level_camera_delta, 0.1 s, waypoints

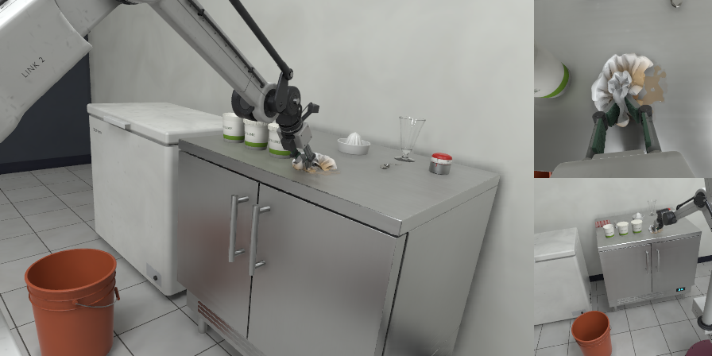R 141 294 1120, 38 79 48, 79 0 -62, 4. Base. Camera 1179, 2 29 96, 100 -8 0

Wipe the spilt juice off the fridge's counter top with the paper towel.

R503503457499500501502 B500500500
